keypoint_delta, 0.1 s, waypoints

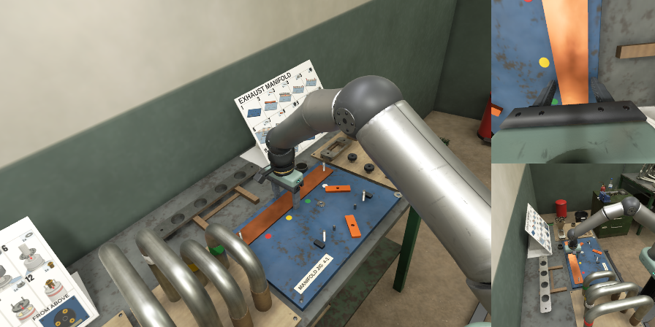R 20 663 695, 0 100 0, -68 0 74, 69. Base. Camera 675, -10 58 81, 99 16 0

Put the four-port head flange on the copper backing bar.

R499489501500500499499501498
